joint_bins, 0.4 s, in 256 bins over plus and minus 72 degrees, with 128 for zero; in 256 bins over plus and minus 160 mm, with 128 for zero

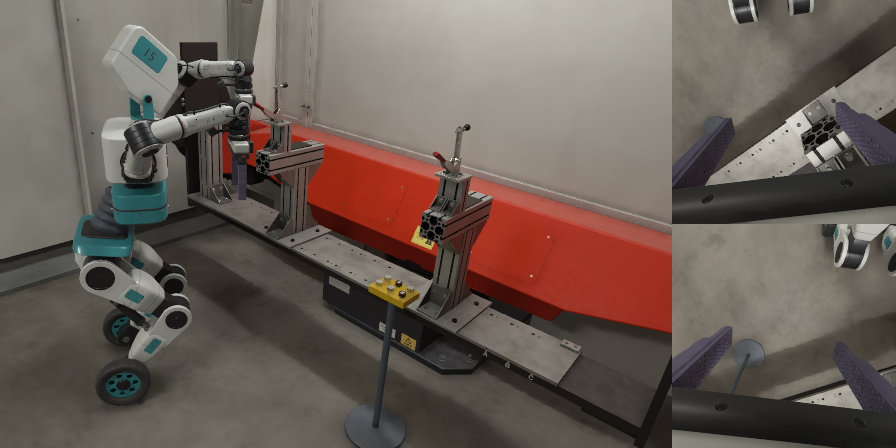R joints -5 123 25 101 126 -100 23, 360 -396 457, 0 0 -100, 0 100 0, 128. L joints 144 1 -120 61 -31 98 -131, 442 12 527, 0 0 -100, 0 100 0, 128. Torso joints 194. Base. Camera 123 -1954 1043, 32 86 -41, 94 -32 7

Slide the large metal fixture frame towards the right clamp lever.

127 128 128 128 128 128 128 255 128 128 128 128 128 128 128 255 128 62 124 142
